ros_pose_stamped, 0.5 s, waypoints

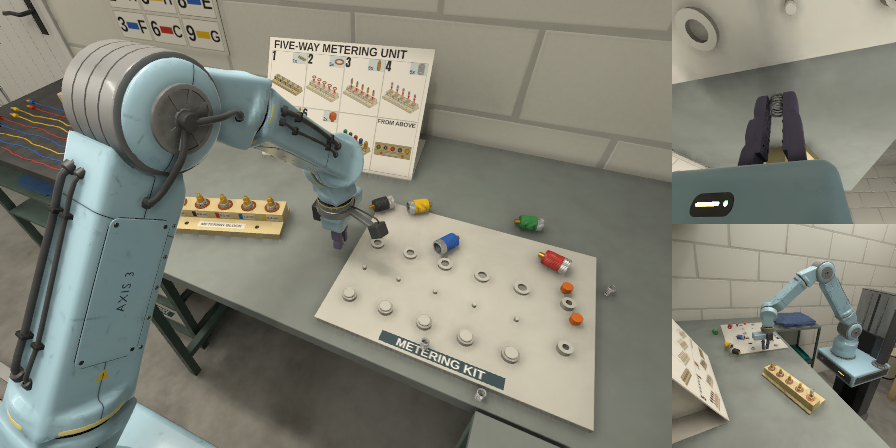R 569 -80 48, 1 0 -100, -100 0 -1, 13. Base. Camera 118 -313 599, 63 33 -70, 42 -91 -5
pose: {position: {x: 0.5692, y: -0.0797, z: 0.0484}, orientation: {x: -0.706, y: 0.708, z: -0.004, w: 0.001}}
gripper: {position: 0.0126}
base: {forward: 0.0000, left: 0.0000, turn_left: 0.000}

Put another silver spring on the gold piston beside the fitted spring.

pose: {position: {x: 0.5668, y: 0.0159, z: 0.1036}, orientation: {x: -0.707, y: 0.707, z: -0.007, w: 0.000}}
gripper: {position: 0.0103}
base: {forward: 0.0000, left: 0.0001, turn_left: 0.000}
